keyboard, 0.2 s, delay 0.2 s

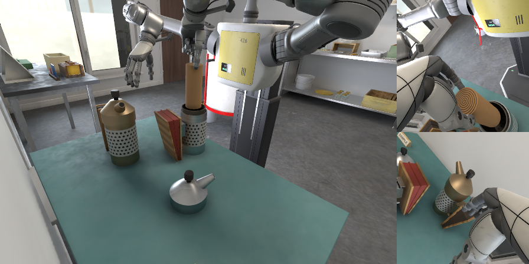R -213 218 840, 0 100 0, -40 0 -92, 103, tips 9 -8 133, 25 111 135, 6 111 135, -11 111 131. L -7 121 718, 0 100 0, 20 0 -98, 35, tips 13 -15 134, 17 -83 135, 7 -48 68, -11 -47 60. Camera 461, 2 47 88, 100 -4 0

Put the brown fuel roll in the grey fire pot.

R> x1 L> f30 x15
